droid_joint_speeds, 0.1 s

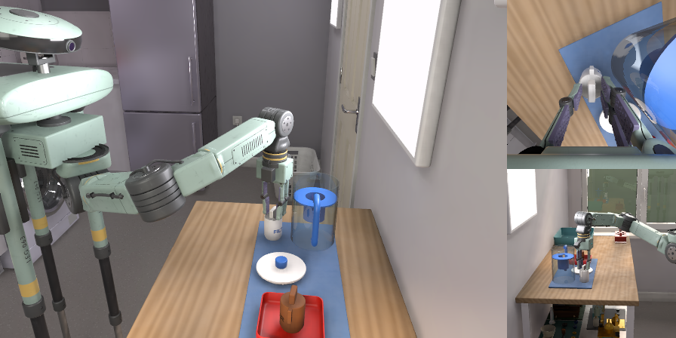R joints 32 106 -78 98 -72 99 -10, 688 170 95, 0 0 -100, 99 -17 0, 32. Torso joints 564. Base. Camera 946 -754 615, -30 87 -39, 95 32 0

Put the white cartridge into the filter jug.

[0.01, -0.01, -0.01, 0.00, -0.01, 0.00, -0.03, 1.00, -0.001, 0.000, 0.000, 0.00]
